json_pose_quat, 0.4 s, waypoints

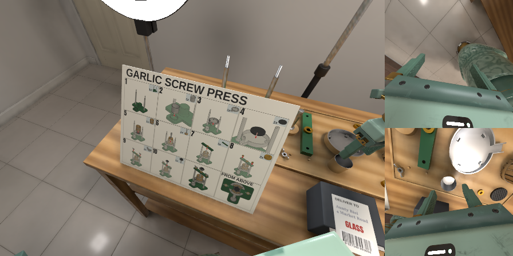R 298 -506 901, 1 0 -100, -5 -100 0, 62. L 192 363 656, 0 0 -100, 0 -100 0, 110. Base. Camera 167 -18 1302, 61 -14 -78, -23 -97 0
{"right": {"position": [0.298, -0.506, 0.901], "rotation": [0.000, -1.000, 0.027, -0.003], "gripper": 0.062}, "left": {"position": [0.192, 0.363, 0.656], "rotation": [0.002, -1.000, -0.002, 0.001], "gripper": 0.110}, "base": [0.000, 0.000, 0.000]}

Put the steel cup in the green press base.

{"right": {"position": [0.299, -0.506, 0.851], "rotation": [0.000, -1.000, 0.026, -0.002]}}
